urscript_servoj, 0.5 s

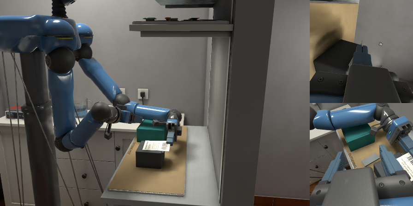R joints 44 -8 140 81 -114 -53, 368 -211 196, 48 79 -38, 86 -52 2, 76. L joints -28 37 51 77 -75 2, 533 -259 99, -21 -95 -23, -5 -22 97, 0. Torso joints 656. Base. Camera 407 -1355 562, 5 97 -25, 100 -6 0
servoj([0.7624, -0.1337, 2.4400, 1.4094, -1.9810, -0.9289]) # right
rq_move(48) # right
servoj([-0.4832, 0.6522, 0.8972, 1.3376, -1.3119, 0.0389]) # left
rq_move(255) # left
set_torso([0.656])
set_base([0.000, 0.000, 0.0000])

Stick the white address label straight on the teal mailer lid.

servoj([-0.4824, 0.6471, 0.9556, 1.3244, -1.3248, 0.0922]) # left
